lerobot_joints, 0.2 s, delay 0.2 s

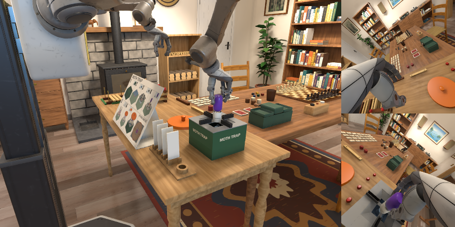R joints 98 50 -114 107 -132 44 -86, 612 -141 222, 0 0 -100, 99 14 0, 45, tips 14 20 134, 26 81 135, 7 82 135, -11 43 71. L joints 80 84 -73 122 -116 74 -103, 555 298 382, 0 0 -100, -97 -26 0, 47, tips 13 -19 134, 25 -82 135, 6 -82 135, -11 -44 71. Torso joints 845. Base. Camera 53 -857 487, 40 85 -34, 90 -43 -2
{"right_j1.pos": 98.0, "right_j2.pos": 50.0, "right_j3.pos": -114.2, "right_j4.pos": 106.6, "right_j5.pos": -131.7, "right_j6.pos": 44.3, "right_j7.pos": -85.6, "right_grip.pos": 44, "right_thumb_x.pos": 13.5, "right_thumb_y.pos": 20.0, "right_thumb_z.pos": 134.1, "right_index_x.pos": 25.6, "right_index_y.pos": 81.1, "right_index_z.pos": 135.4, "right_middle_x.pos": 6.5, "right_middle_y.pos": 81.5, "right_middle_z.pos": 135.4, "right_ring_x.pos": -10.9, "right_ring_y.pos": 43.0, "right_ring_z.pos": 71.1, "left_j1.pos": 80.2, "left_j2.pos": 83.7, "left_j3.pos": -72.9, "left_j4.pos": 121.8, "left_j5.pos": -115.7, "left_j6.pos": 73.7, "left_j7.pos": -103.0, "left_grip.pos": 45, "left_thumb_x.pos": 13.4, "left_thumb_y.pos": -18.9, "left_thumb_z.pos": 133.7, "left_index_x.pos": 25.5, "left_index_y.pos": -82.0, "left_index_z.pos": 135.4, "left_middle_x.pos": 6.4, "left_middle_y.pos": -82.1, "left_middle_z.pos": 135.4, "left_ring_x.pos": -10.7, "left_ring_y.pos": -43.9, "left_ring_z.pos": 70.8, "t1.pos": 844.9, "forward.pos": 0.0, "left.pos": 0.0, "turn_left.pos": 0.0}

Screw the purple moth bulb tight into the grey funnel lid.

{"right_j1.pos": 98.0, "right_j2.pos": 50.0, "right_j3.pos": -114.2, "right_j4.pos": 106.5, "right_j5.pos": -131.5, "right_j6.pos": 44.3, "right_j7.pos": -85.6, "right_grip.pos": 34, "right_thumb_x.pos": 14.5, "right_thumb_y.pos": 25.0, "right_thumb_z.pos": 134.1, "right_index_x.pos": 25.6, "right_index_y.pos": 76.1, "right_index_z.pos": 135.4, "right_middle_x.pos": 6.5, "right_middle_y.pos": 76.5, "right_middle_z.pos": 135.4, "right_ring_x.pos": -10.9, "right_ring_y.pos": 43.0, "right_ring_z.pos": 71.2, "left_j1.pos": 80.2, "left_j2.pos": 83.8, "left_j3.pos": -72.9, "left_j4.pos": 121.8, "left_j5.pos": -115.7, "left_j6.pos": 73.7, "left_j7.pos": -103.0, "left_grip.pos": 46, "left_thumb_x.pos": 13.2, "left_thumb_y.pos": -18.5, "left_thumb_z.pos": 133.8, "left_index_x.pos": 25.6, "left_index_y.pos": -82.8, "left_index_z.pos": 135.3, "left_middle_x.pos": 6.9, "left_middle_y.pos": -82.5, "left_middle_z.pos": 135.1, "left_ring_x.pos": -10.7, "left_ring_y.pos": -43.8, "left_ring_z.pos": 70.6, "t1.pos": 845.0, "forward.pos": 0.0, "left.pos": 0.0, "turn_left.pos": 0.0}
